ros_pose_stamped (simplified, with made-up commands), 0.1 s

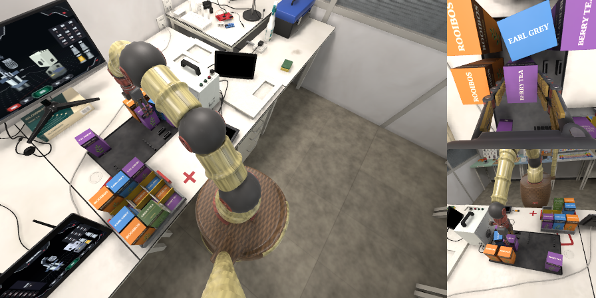R 735 -181 145, 1 0 -100, -99 11 -1, 63. Base. Camera 14 136 955, 23 -38 -90, -85 -53 0
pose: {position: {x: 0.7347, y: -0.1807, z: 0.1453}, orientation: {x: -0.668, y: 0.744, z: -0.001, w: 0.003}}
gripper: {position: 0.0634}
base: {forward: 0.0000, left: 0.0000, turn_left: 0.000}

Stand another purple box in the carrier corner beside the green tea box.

pose: {position: {x: 0.7351, y: -0.1812, z: 0.1769}, orientation: {x: -0.669, y: 0.744, z: -0.001, w: 0.003}}
gripper: {position: 0.0598}
base: {forward: 0.0000, left: -0.0001, turn_left: 0.000}
